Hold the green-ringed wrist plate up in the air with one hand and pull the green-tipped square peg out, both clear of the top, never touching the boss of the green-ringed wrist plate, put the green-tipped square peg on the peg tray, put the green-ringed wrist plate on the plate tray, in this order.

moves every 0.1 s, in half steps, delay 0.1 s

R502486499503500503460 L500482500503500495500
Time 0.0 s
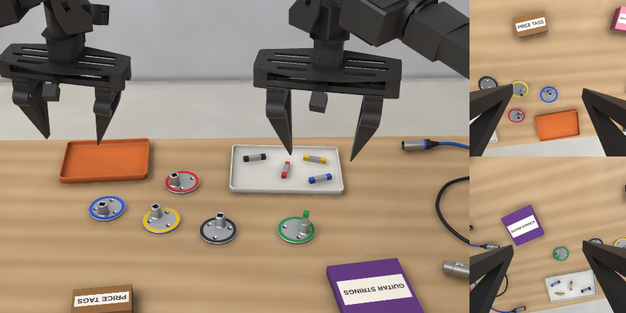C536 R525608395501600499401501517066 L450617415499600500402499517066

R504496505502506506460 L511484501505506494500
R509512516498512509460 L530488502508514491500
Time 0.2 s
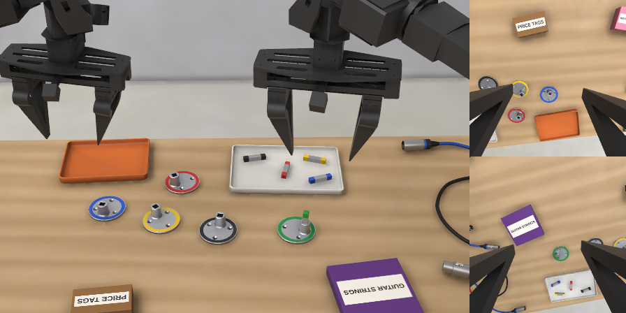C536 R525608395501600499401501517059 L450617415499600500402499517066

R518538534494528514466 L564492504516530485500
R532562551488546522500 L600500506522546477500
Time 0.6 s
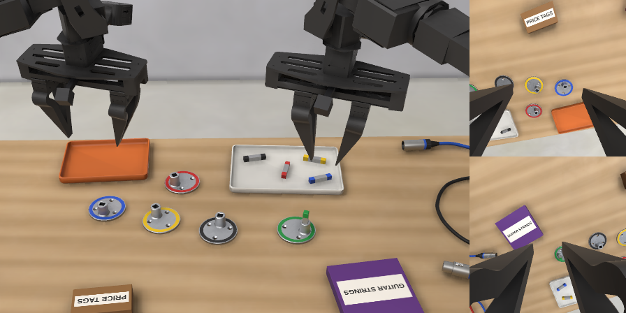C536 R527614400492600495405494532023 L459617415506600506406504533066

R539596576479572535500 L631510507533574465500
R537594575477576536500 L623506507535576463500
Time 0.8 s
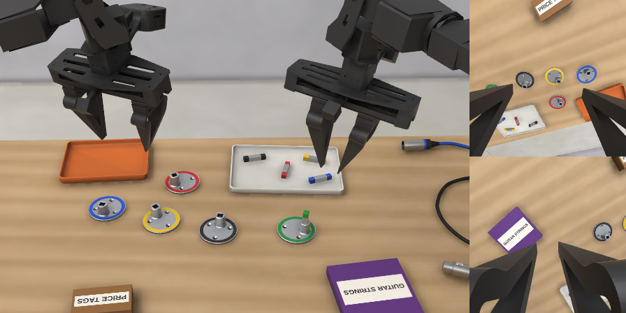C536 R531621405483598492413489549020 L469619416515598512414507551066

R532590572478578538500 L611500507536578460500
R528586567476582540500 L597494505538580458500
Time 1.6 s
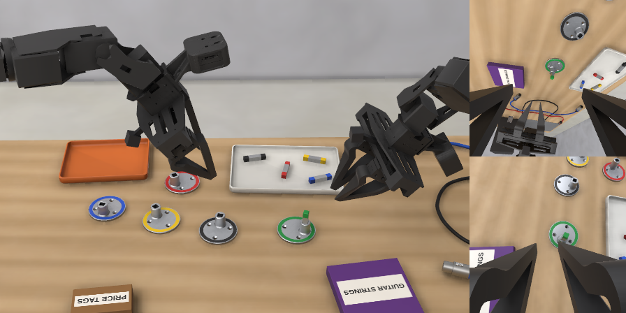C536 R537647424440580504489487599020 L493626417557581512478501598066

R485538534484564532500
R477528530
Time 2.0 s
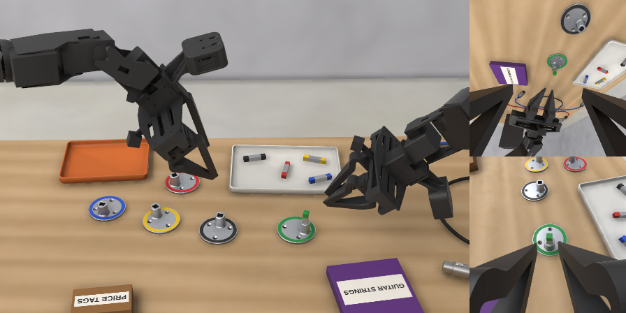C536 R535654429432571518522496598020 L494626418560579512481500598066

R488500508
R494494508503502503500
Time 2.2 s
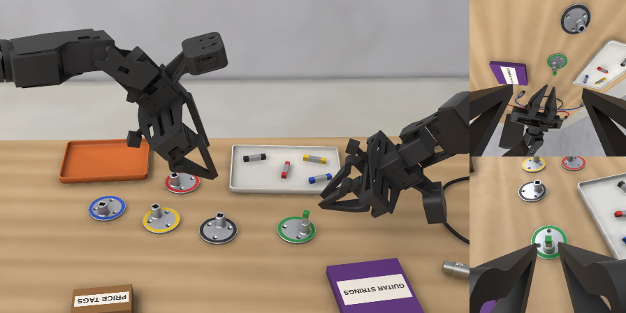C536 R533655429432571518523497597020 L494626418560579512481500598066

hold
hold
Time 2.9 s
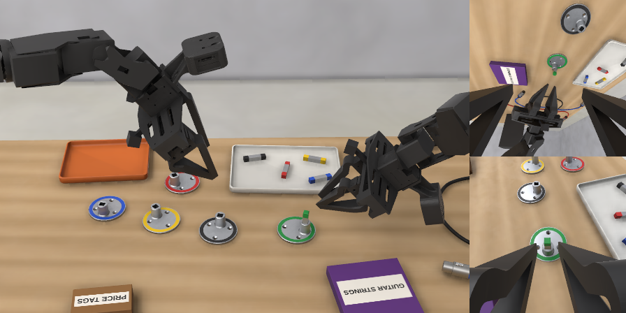C536 R533655430431570519524497597020 L494626418560579512481500598066

R470524517
R472520517
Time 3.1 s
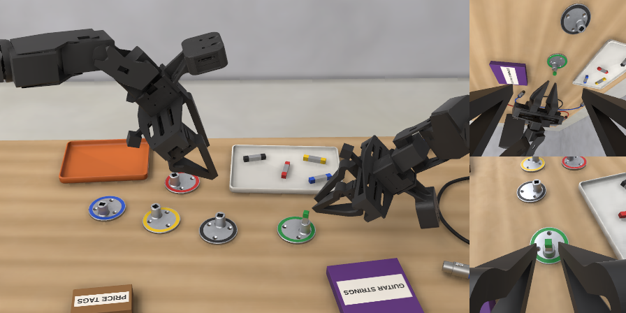C536 R531658430431570518523497597020 L494626418560579512481500598066

R477514513
R483506511
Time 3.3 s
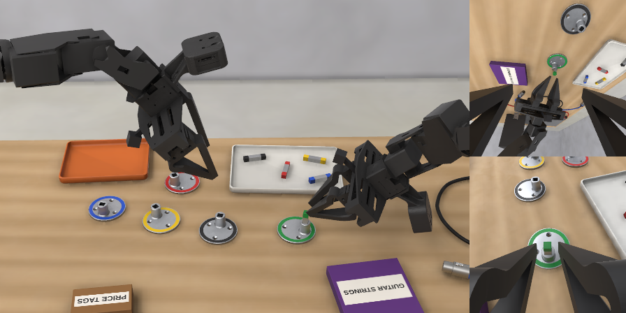C536 R529661431431570518523498597020 L494626418560579512481500598066

hold
hold
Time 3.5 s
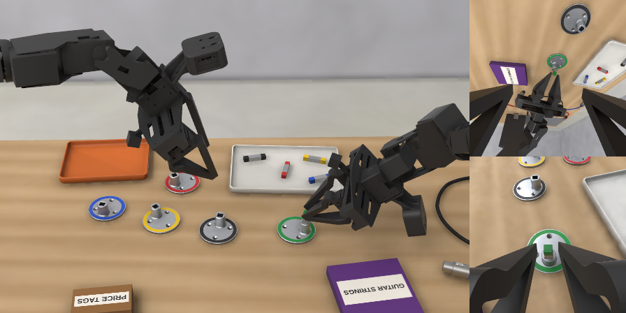C536 R528662431431570518523498597020 L494626418560579512481500598066

hold
hold
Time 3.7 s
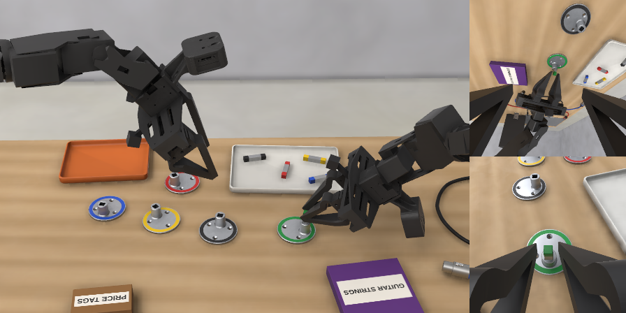C536 R527663431431570518523498597020 L494626418560579512481500598066

R495488510504500501480
hold
hold
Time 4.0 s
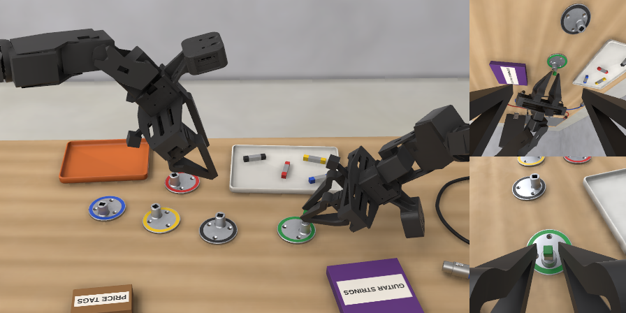C536 R527663431431570518523498597017 L494626418560579512481500598066

hold
hold
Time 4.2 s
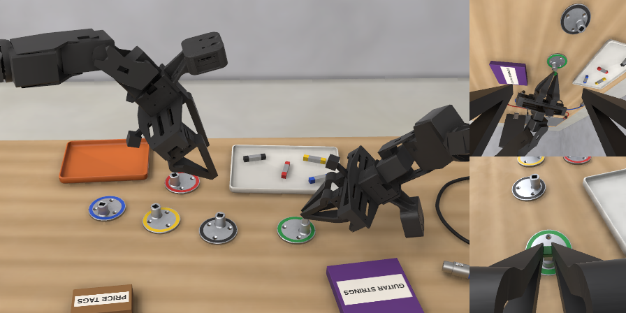C536 R527663431431570518523497597007 L494626418560579512481500598066

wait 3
R494480508 L500454500
R493464506505500503500 L506474500504500493500
R488440503507498504500 L515488500502500493500
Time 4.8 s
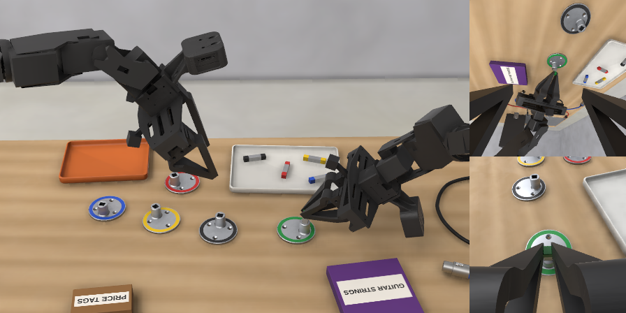C536 R527663431431570518523498597007 L494626418560579512481500598066

R484414503 L523498500
R476388497512492505500 L531506499501502496500
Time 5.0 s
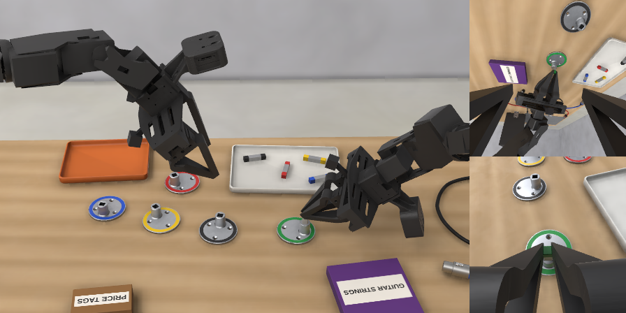C536 R527662431431571517523499597007 L494626418561579512481499598066

R467372493514484504500 L537508499
R456372486516478504500 L537504499502502493500
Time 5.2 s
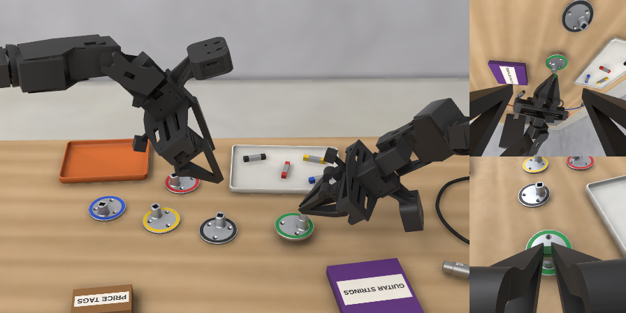C536 R526658430431570516522499598007 L496628418560579512482500598066

R450378477514474504500 L535502500
R444388473512472505500 L534502501502502491500
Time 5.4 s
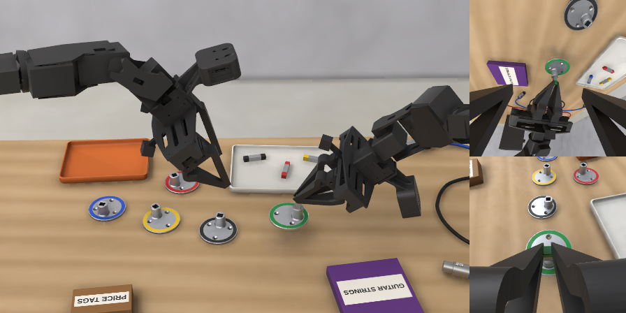C536 R523652428430570513516499599007 L498630418561579511482500598066

R441400469509470503500 L532502501502502491500
R441408469509468503500 L532502503
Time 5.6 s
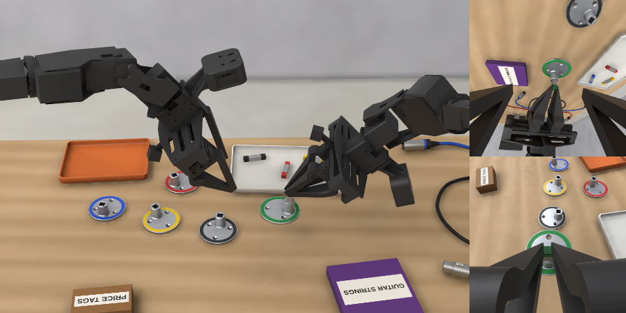C536 R519647426429570507509499600007 L500632418561578511482500598066

R443408471509466503500 L530500504
R453406476511470503500 L526498503504502493500
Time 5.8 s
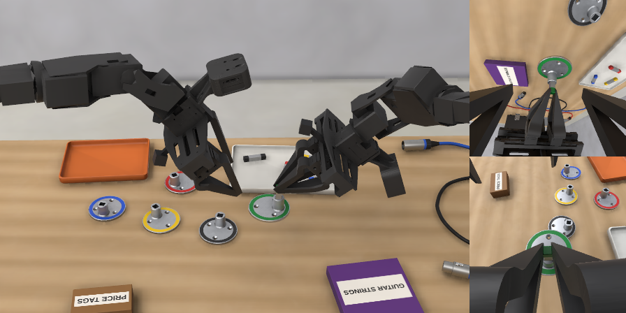C536 R515643423429570501501499600007 L502634418562578511483500598066

R466406483512480505500 L521494502
R480418489
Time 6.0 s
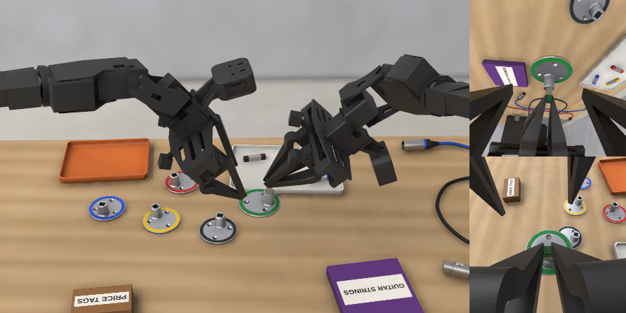C536 R511639421429570496492498600007 L503635418562578511483500599066

R488430495 L513484500502500493500
hold
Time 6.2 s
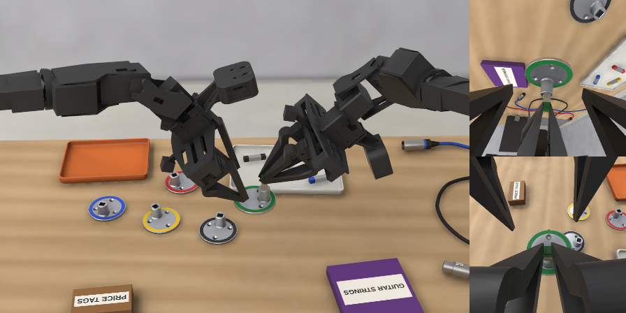C536 R510637420429570494490498599007 L504636418562578511483499599066

hold
hold
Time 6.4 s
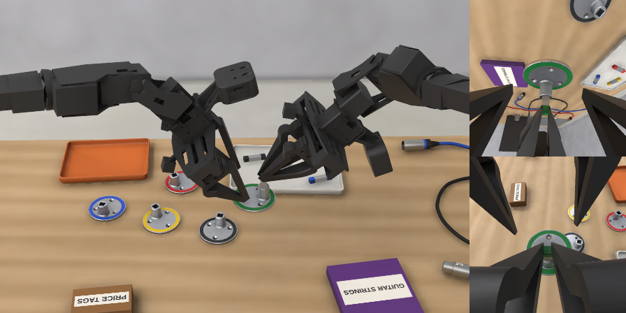C536 R510636420429570494490498599007 L504636418562577511483499599066

L513490500
L518500503
L526510505500502494500
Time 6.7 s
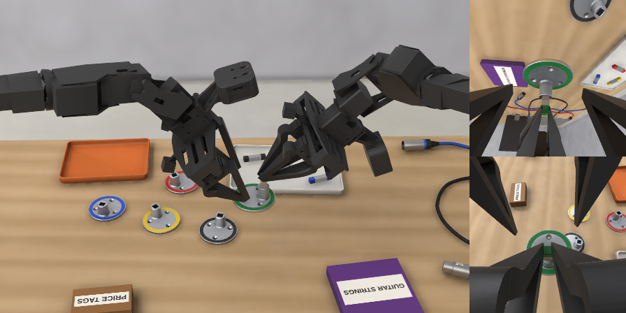C536 R510636420429570494490498599007 L504636418563577511483499599066

L533514505500502492500
L531510505
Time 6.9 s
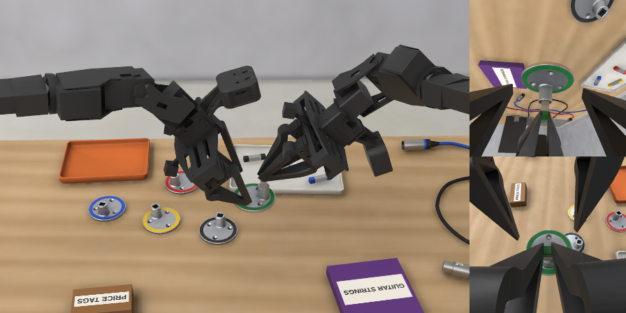C536 R510636420429570494490498599007 L505638419563577511483500599066

L526502505
hold
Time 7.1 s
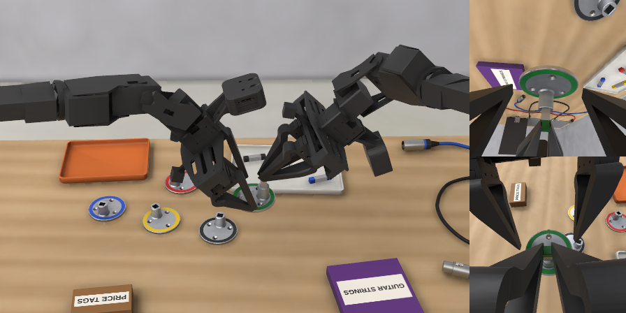C536 R510636420429570494490498599007 L507641419563577510484500599066

L515484502
hold
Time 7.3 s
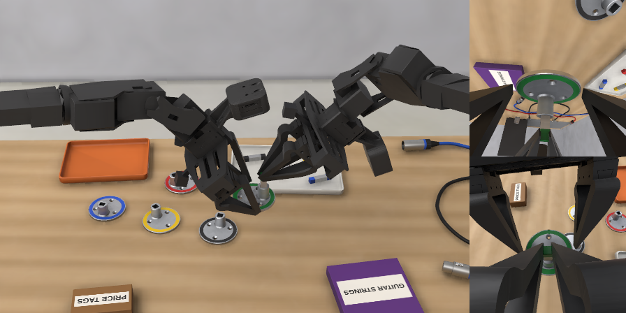C536 R510636420429570494490498599007 L508643419563577510484501599066

hold
L509478502503500495460
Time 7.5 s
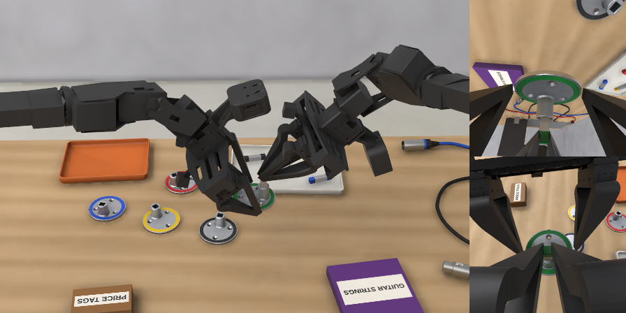C536 R510636420429570494490498599007 L508643419563577510484501599066

L509476502503500495460
L508478500503500495460
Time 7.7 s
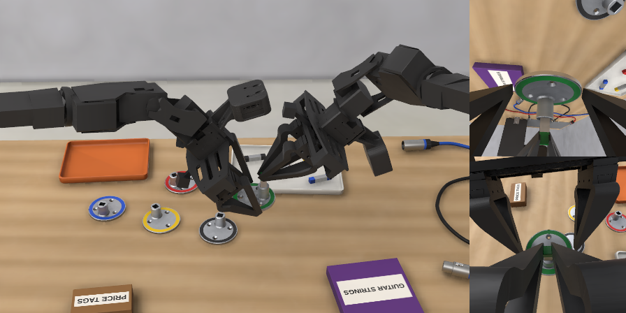C536 R510636420429570494490498599007 L508643419563577510484501599065

L508478500503500495490
L506478500503500495490
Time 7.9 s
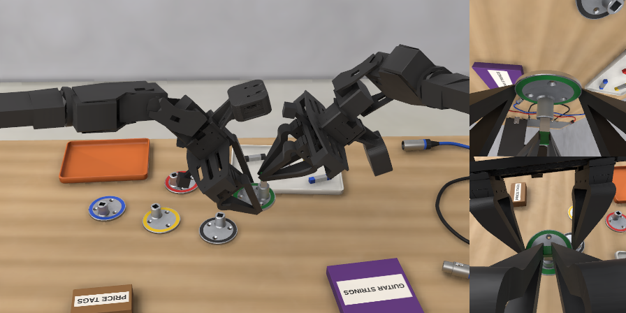C536 R510636420429570494490498599007 L509643419563577510484500599059

R496446499 L506484498501500496490
R496442499 L503492497
R498436499 L503498497
R498428499 L503506497501502498500
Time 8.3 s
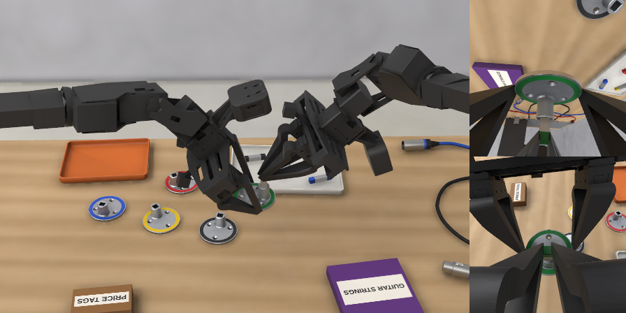C536 R510636420429570494490498599007 L509643419563577510484500599059

R496420499 L499508498
R494412502 L498512499
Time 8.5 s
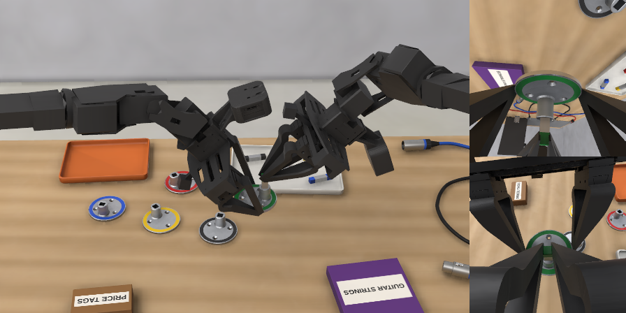C536 R510636419430571493489499599007 L509643419564576510483501599059

R494406502 L496518499501500502500
R492404502 L496520499
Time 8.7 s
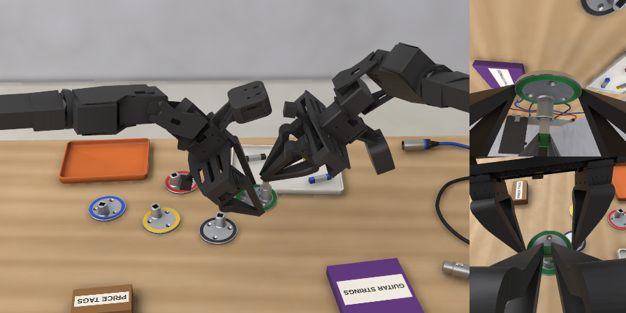C536 R511635419431572493489500599007 L509643419565575510484501599059

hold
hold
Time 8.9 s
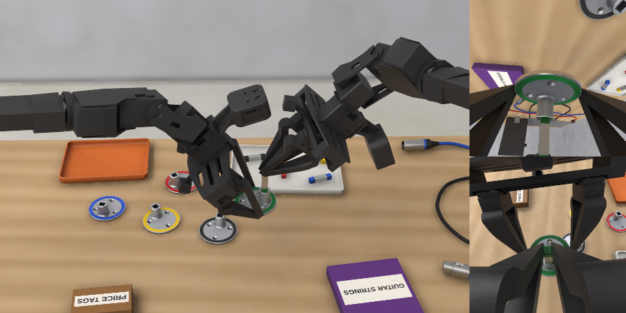C536 R510633419430571493489500599007 L509645419564576510484501599059

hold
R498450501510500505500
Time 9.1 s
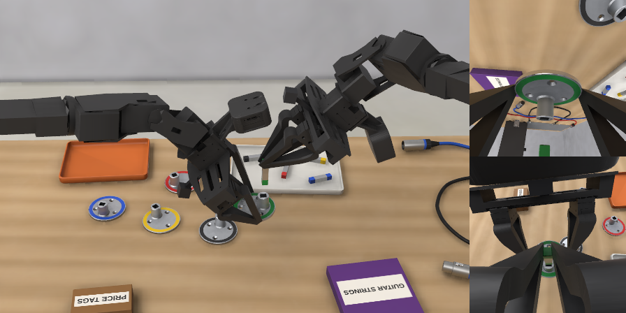C536 R510630420429570494489498599007 L509647419563577510484501599059

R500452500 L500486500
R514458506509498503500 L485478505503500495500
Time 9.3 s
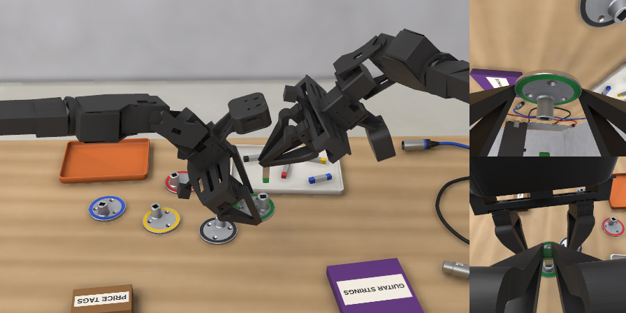C536 R510629420429570494489498599007 L509648419563577510484501599059

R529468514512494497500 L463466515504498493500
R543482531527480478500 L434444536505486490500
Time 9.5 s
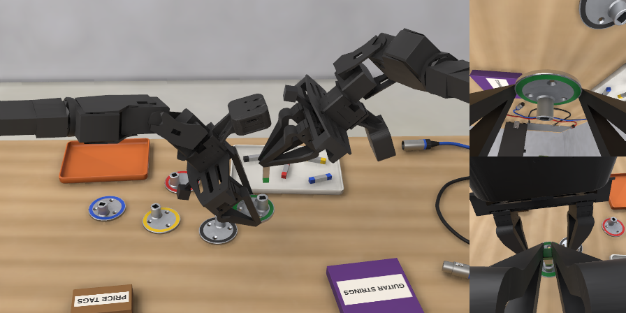C536 R510629420429570494489498599007 L508649419562578510484501599059

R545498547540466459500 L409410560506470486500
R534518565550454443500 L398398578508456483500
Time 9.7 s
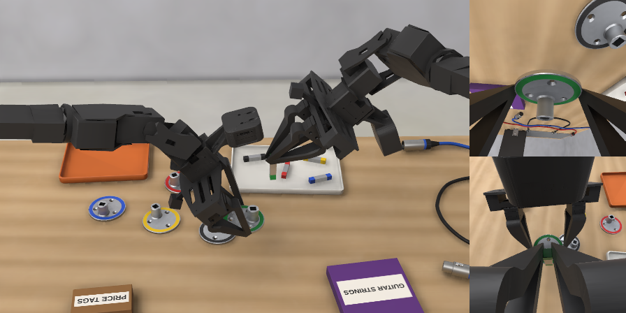C536 R513629421432573494486495599007 L504653420560579510483501599059

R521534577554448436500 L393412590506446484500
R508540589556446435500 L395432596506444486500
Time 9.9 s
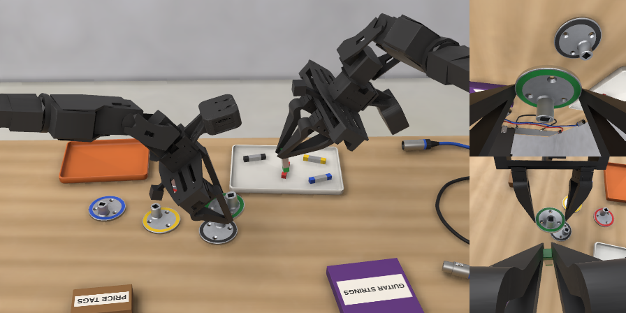C536 R517630425443582496474486595007 L496650425560578516473501596059

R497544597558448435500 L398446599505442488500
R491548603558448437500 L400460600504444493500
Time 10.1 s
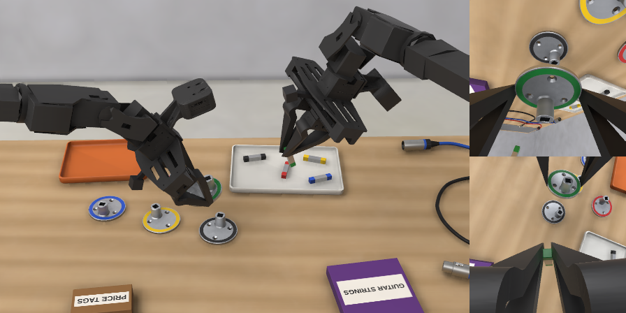C536 R518634431459591502457479588007 L488649432557578525458502591059

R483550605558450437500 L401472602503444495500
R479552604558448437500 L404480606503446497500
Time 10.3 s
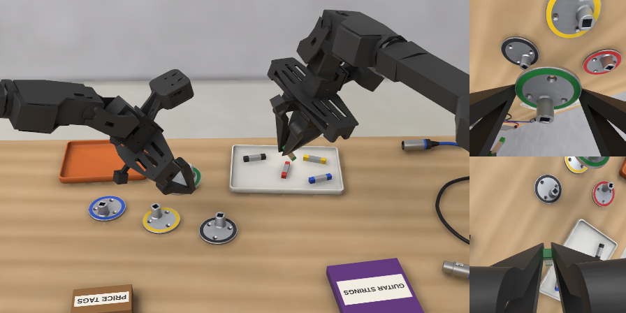C536 R518639439475596510442476578007 L480650439553578533444503583059

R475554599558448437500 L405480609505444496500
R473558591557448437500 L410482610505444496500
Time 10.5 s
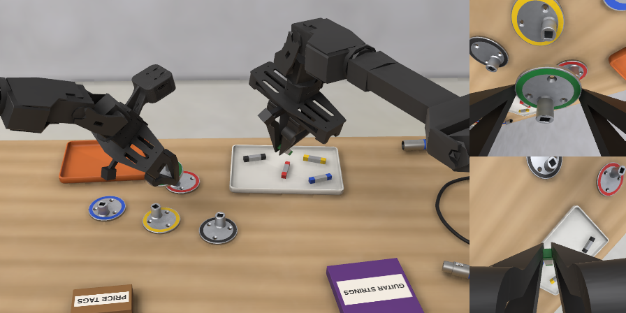C536 R517644446489597522428477565007 L472652446546580540432503573059

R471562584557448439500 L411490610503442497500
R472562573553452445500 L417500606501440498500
